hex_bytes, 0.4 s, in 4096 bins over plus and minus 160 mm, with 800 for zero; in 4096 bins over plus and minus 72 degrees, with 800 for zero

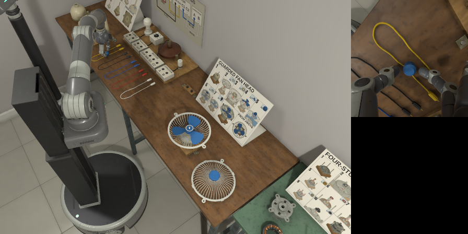R -487 1359 1580, 0 100 -1, 17 1 99, 41, tips 0 -33 175, 30 121 161, 0 31 177, -30 120 161. Base. Camera 1388, 0 80 60, 100 0 0

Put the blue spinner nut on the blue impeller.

7FE7FC843800800800B7680080080080080E7FD80080080080080080D800800800
